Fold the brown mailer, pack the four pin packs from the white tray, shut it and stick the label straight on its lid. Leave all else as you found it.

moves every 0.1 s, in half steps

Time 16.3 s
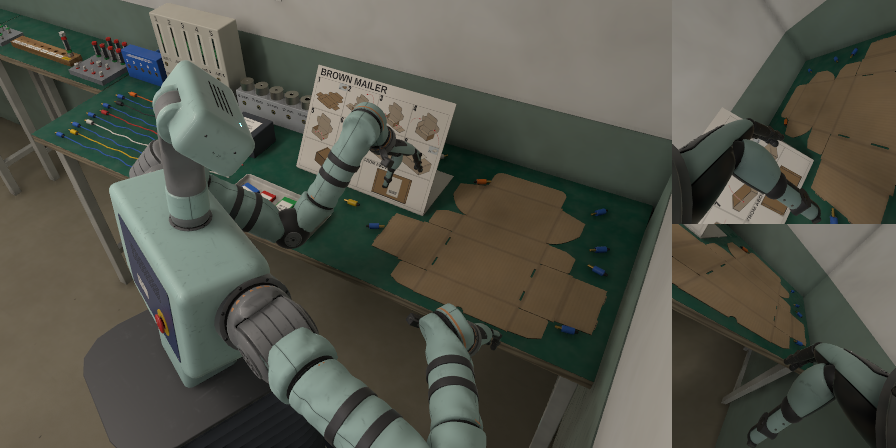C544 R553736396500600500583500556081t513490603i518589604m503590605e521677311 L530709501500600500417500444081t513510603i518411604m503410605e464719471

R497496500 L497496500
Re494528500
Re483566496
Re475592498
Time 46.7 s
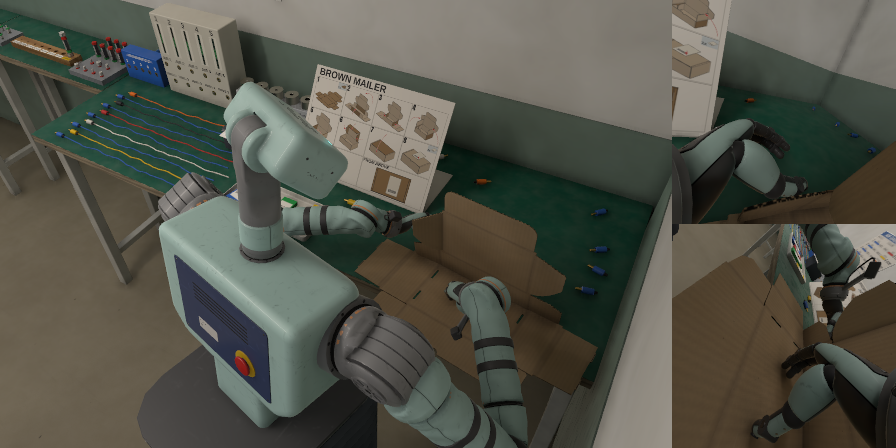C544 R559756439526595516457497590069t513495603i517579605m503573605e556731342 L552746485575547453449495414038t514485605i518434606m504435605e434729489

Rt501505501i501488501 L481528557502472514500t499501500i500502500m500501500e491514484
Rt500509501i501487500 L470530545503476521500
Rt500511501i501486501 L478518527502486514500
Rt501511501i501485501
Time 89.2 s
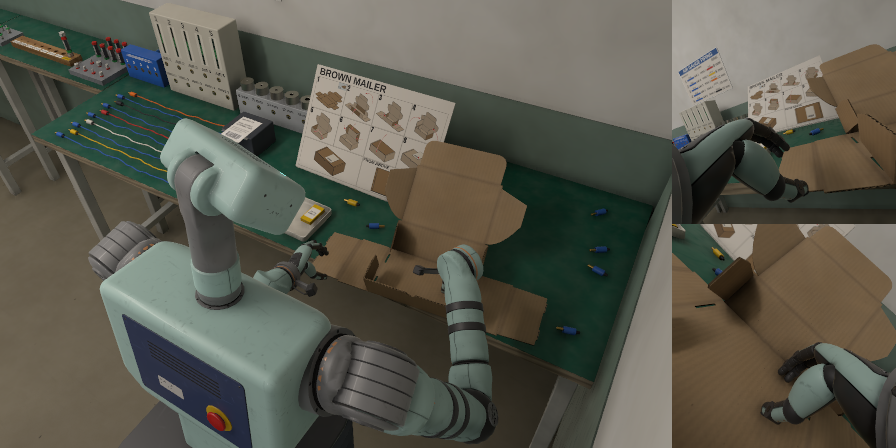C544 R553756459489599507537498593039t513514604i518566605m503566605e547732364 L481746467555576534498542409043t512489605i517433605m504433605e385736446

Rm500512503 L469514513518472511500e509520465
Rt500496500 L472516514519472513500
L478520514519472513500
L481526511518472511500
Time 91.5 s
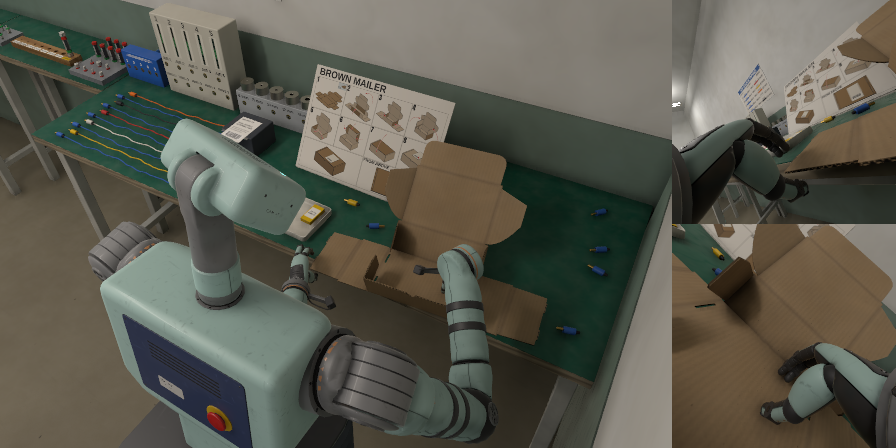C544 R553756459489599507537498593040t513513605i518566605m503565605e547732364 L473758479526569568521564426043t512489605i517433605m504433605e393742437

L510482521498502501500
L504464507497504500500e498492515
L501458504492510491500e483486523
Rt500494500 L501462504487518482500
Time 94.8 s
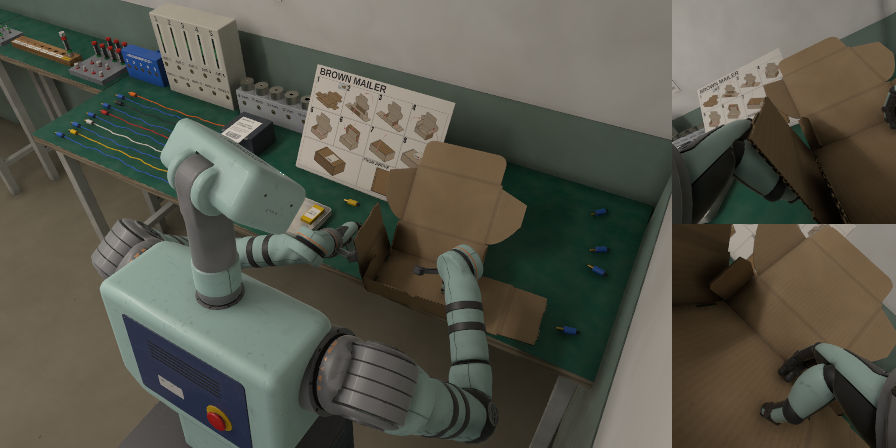C544 R553756459489599507537498593040t513513604i518566605m503566605e547732364 L506740473544589513473527408044t513490605i517433605m504433605e410727462

L530498495518524505500
L514498498514518501500
L484496506499506496500i501499500
Rt499494500 L457492514484492488500t500499500e448500501
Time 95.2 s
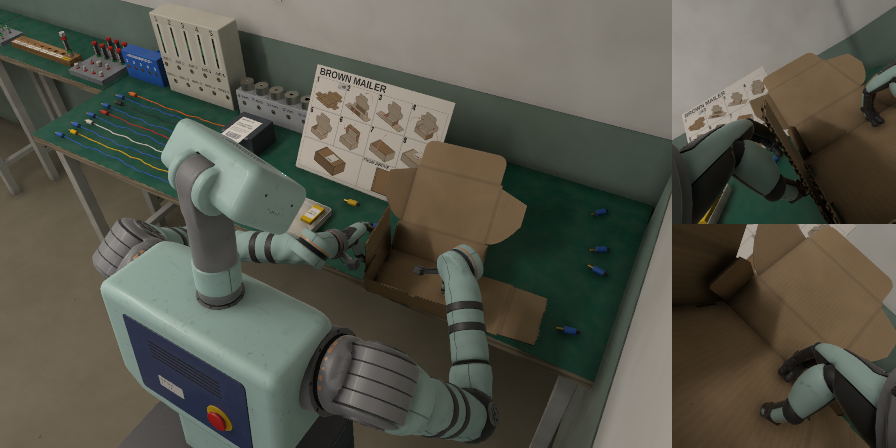C544 R553756459489599507537498593040t513513604i518566605m503566605e547732364 L509740473544588516461535415045t514490605i517433605m504433605e409724466

L439490519480482483500t499499500e434508491
L435492520480478480500e432512483
L445496516484480482500e442510482
L461500513490486485500
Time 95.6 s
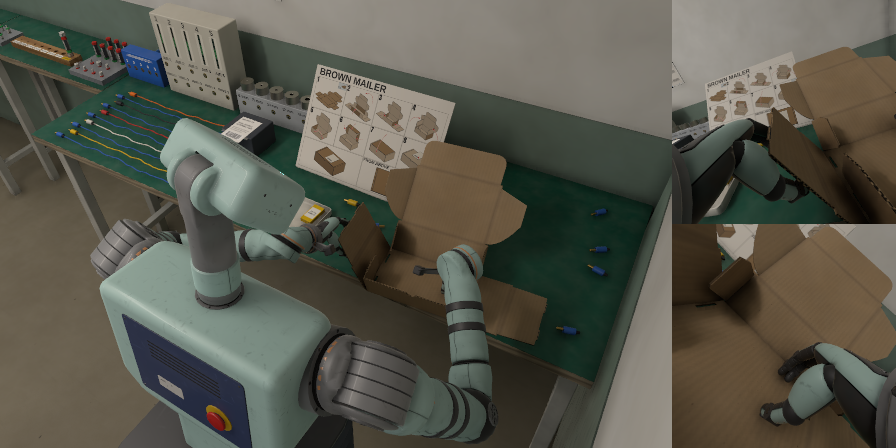C544 R553756459489599507537498593041t513512604i518566605m503566605e547732364 L497738476554584509476526406044t513489605i518432605m504433605e395725463

Rm500516504 L468502512494488487500
Rt499496501 L470502511495486486500
L471504509496484480500
Rt500499500m500509502 L474506510497482479500
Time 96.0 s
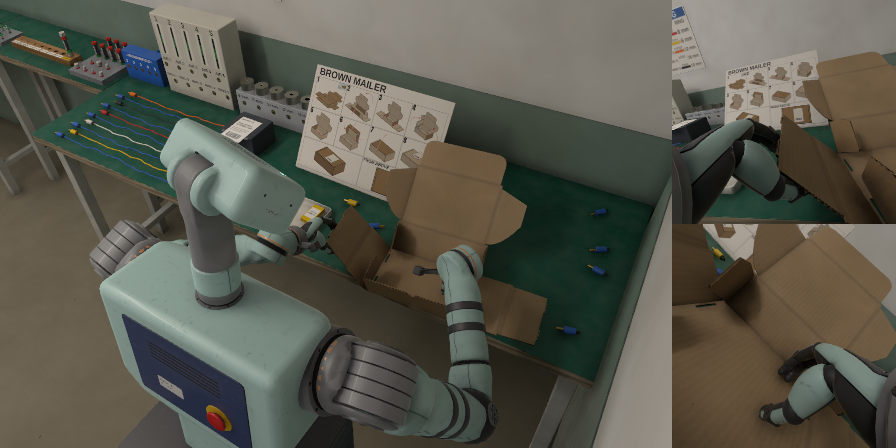C544 R553756459489599507537497593042t512511605i518566605m503566606e547732364 L488739479565575512491522403044t513489605i518432605m504433605e386728459

Rt500506499i500496500m500501500 L487504506499488487500
Rt501511498i500493499m500497499
Rt501514498i500492499m500495499
hold
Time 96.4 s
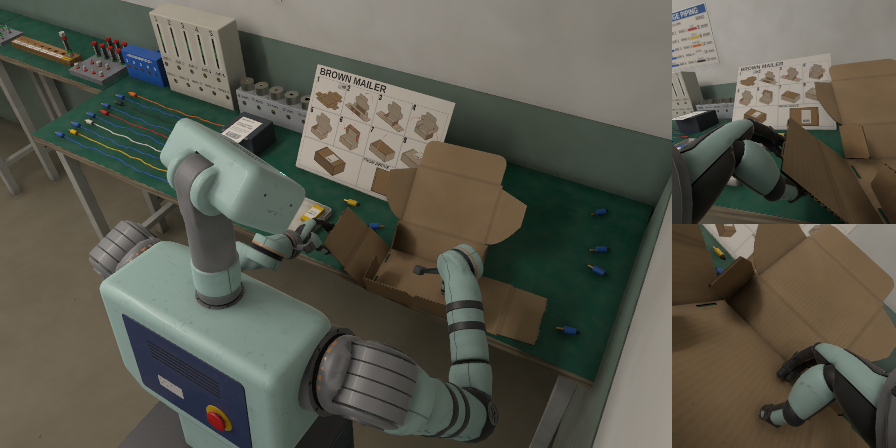C544 R553756459489599506537499593039t512511604i518559604m503566604e547732364 L486739480568572515498522403044t513489605i518432605m504433605e384729456

R499512498t501512499i500499500m500496500
R499476496t501504501i500507502m500503502
R496434493500500503500t500485502i500520503m500514503
R499406490504498507500t500472500i500528500m500523501
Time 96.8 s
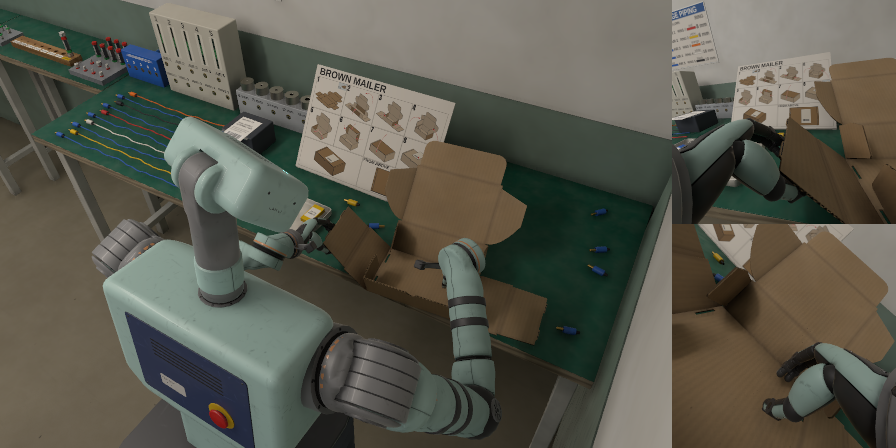C544 R553750459487599505537500593041t513514605i518567607m503570606e548731365 L487739480568572515498522403044t513489605i518432605m504433605e384729456

R505400485508496512500t500476498m500519499
R520406480512494516500i500511497
R541420477514492522500
R566450472514492525500e527484476
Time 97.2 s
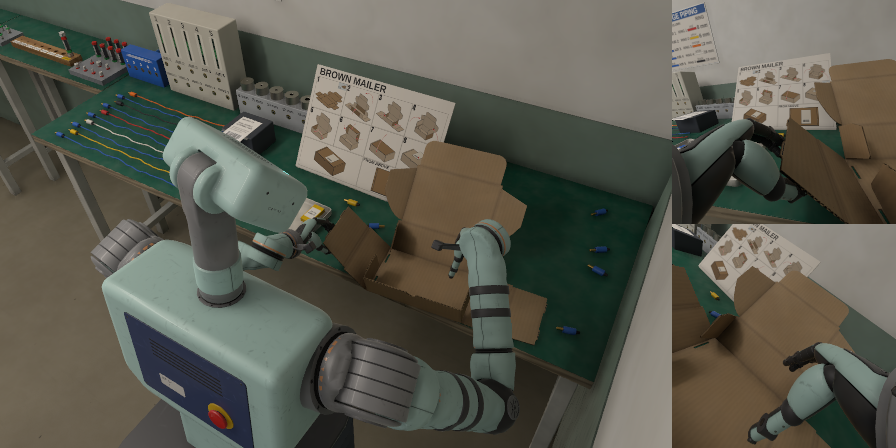C544 R556732456478597512534496594081t513492604i518586605m503588605e556725364 L487739480568572515498523403044t513489605i518432605m504433605e384729456

R584482469514492522500e516492473
R588512476514494522500e507498481 L499498498
R586534486514494522500e500500497
R575554501514494522500
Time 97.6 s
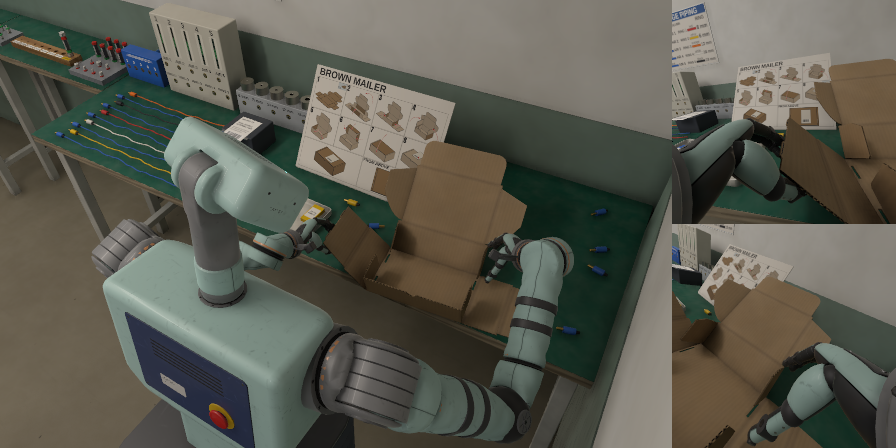C544 R576732451458588521528491595081t513490603i518585606m503589605e558724360 L487739480568572515498523403044t513489605i518432605m504433605e383729456

R563568511516494521500
R549578523516494521500
R529580530513494521500
R488564537508492525500
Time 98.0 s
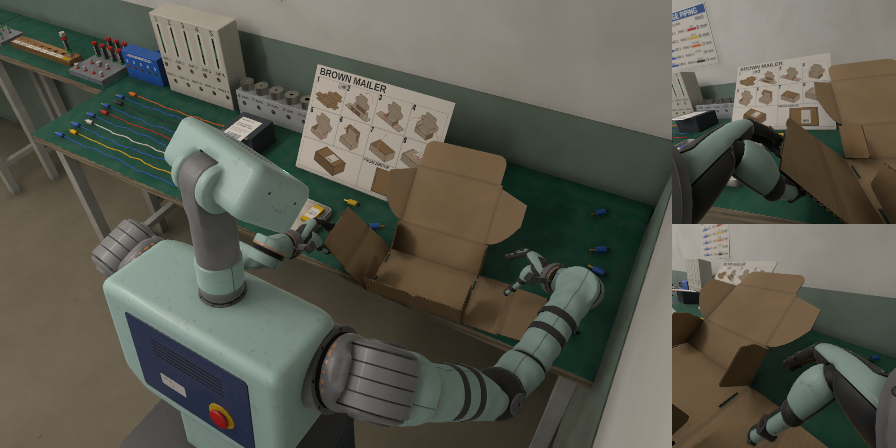C544 R587748456441576528525485596081t513490603i518585606m503589605e557722370 L487739480568572515498523403044t513489605i518432605m504433605e384729456

R456540541504492526500
R455520531502496514500
R466506519501498504500
R469498513500498503500
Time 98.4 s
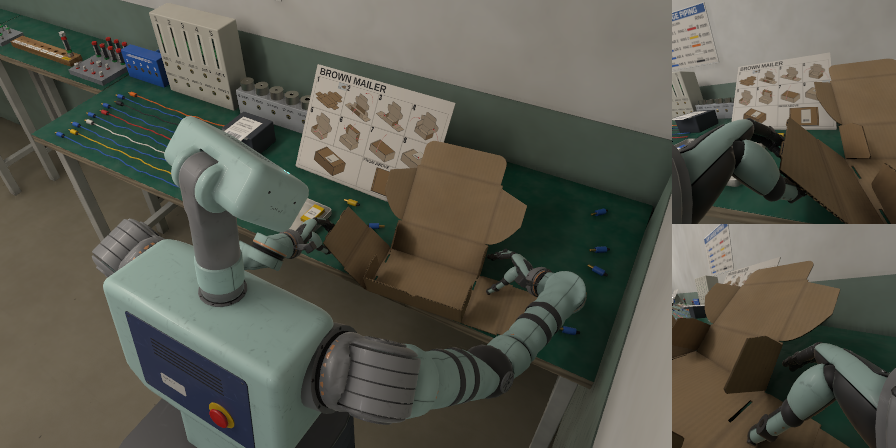C544 R579754463431567527523485596081t513490603i518585606m503589605e554720378 L487739480568572515498522403044t513489605i518432605m504433605e384729456

R472498511
R483506504503498500500
R493510498506498498500
R496512495506500498500
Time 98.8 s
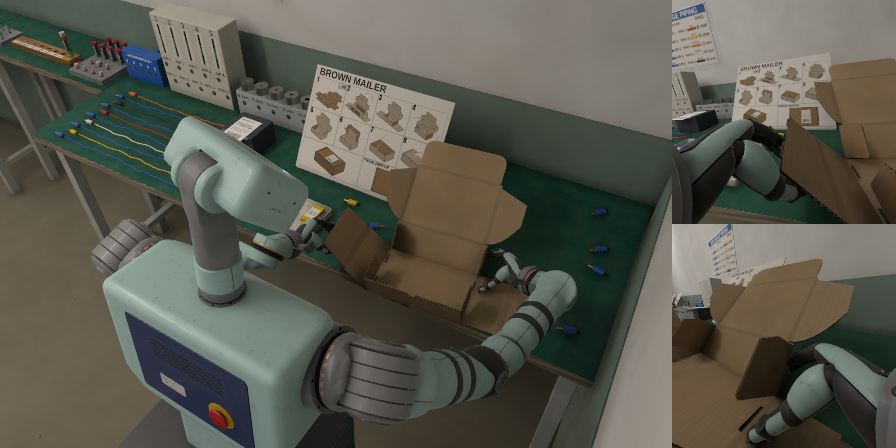C544 R575755465430566527522484596081t514490603i518585605m503589605e552722378 L487739480568572515498522403044t513489605i518432605m504433605e384729456

R495514494506500498500
R495514494504500499500t494501500
Rt491501500
Rt488500500
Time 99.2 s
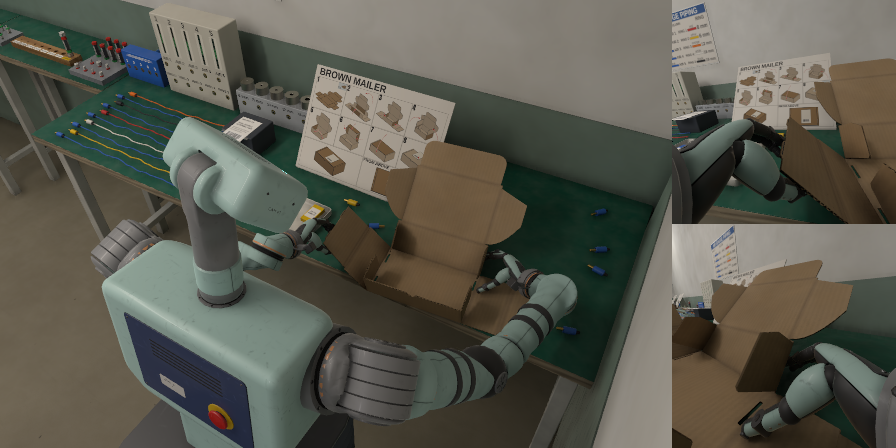C544 R575756464430566528522482596081t521491603i518585605m503589605e552722379 L487739480568572515498523403044t513489605i518432605m504433605e384729456

Rt487500499
Rt485500499 L502496499500498497500t500501500i500499500m500499501
Rt484500498 L506486492499496493500e509506498
Rt485500499 L512480487499494490500
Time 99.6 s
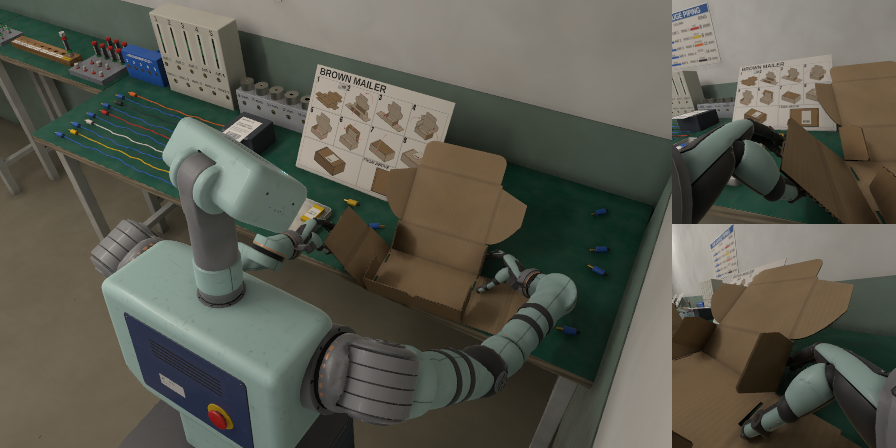C544 R575756464430566528522483596081t520490603i518586605m503589605e552722379 L487738479570570516500522402045t513490605i518432605m503432605e384730455

Rt485500498 L521484484499496496500
Rt483500498 L525494483497502505500
Rt482500497 L528502483498514515500
Rt481501497 L529504485497522521500
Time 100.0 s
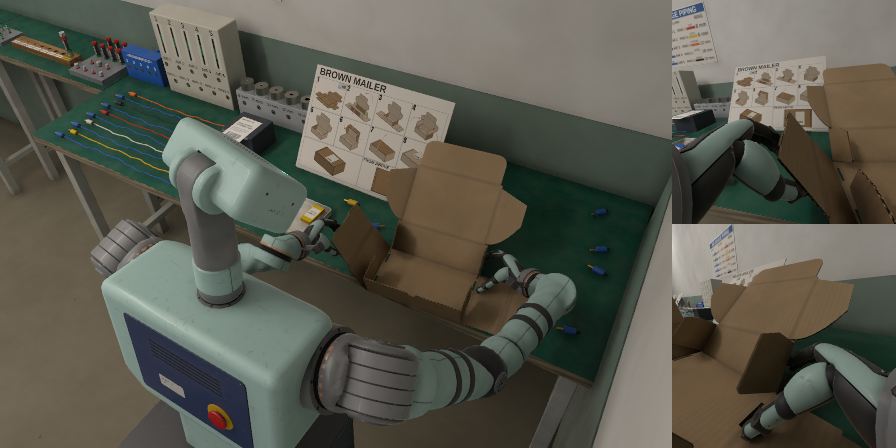C544 R575756464430566528522483596081t520490603i518586605m503589605e552722379 L492737476568573513496521402046t513490605i518431605m503432606e391732455

Rt480501497 L526502488499520520500e525480531
Rt481501497 L522500489502518514500e519480528
Rt483501498 L519498489504516510500
Rt484502498 L521496487504518510500t500503500i500497500m500497500
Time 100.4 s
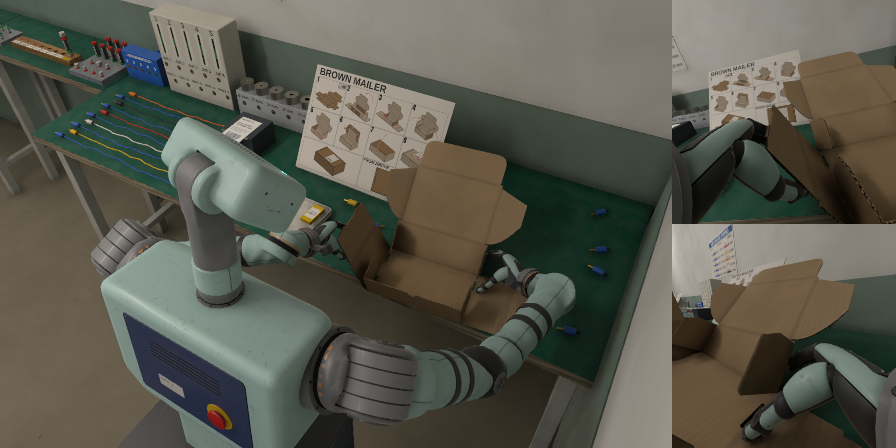C544 R575756464430566528522483596081t519490603i518586605m503589605e552722378 L497738473560580505480520404046t512490605i518431605m503432606e395728461

Rt486502499 L527486476509524511500t500510500i500492500m500492500
Rt487503499 L531478465515528508500t501514499i500490500m500489500
Rt488504499 L524488461517530501500t501513499i500492500
R496508495507498496500t489504499 L515502463516528494500t500504500i500495500e491484514
